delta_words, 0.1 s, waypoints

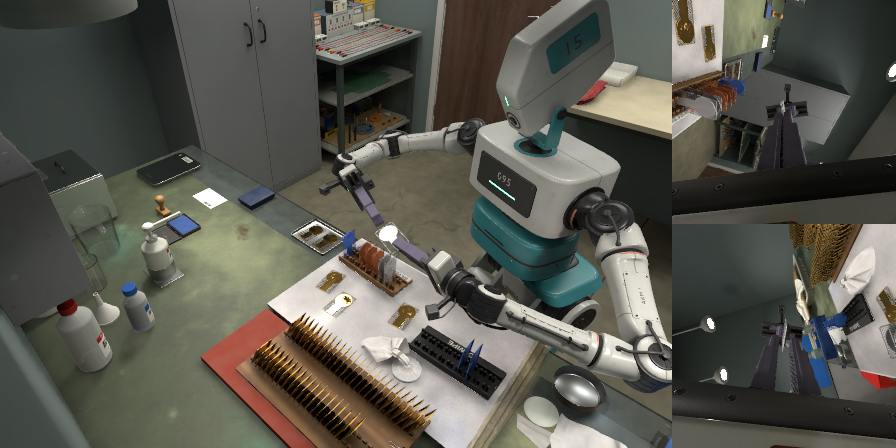R 84 696 943, 31 4 -95, 39 91 16, 16. L 132 697 835, -56 9 83, -39 -91 -17, 1. Base. Camera 942, -2 60 80, 100 3 0

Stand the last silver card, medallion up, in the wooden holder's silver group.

R right 1 down 1 tipaway 1 L right 0 tipaway 0 close 1 B500500500
